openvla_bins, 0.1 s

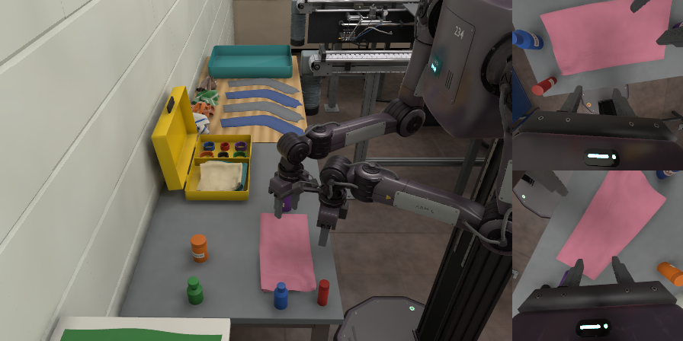R 87 112 1182, -4 82 57, -76 35 -55, 53. L 183 168 1103, -4 78 62, 26 -60 76, 57. Base. Camera 905, -2 -81 -59

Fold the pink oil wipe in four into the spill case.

127 129 127 128 126 124 133 128 127 128 127 136 133 132 128 128 128
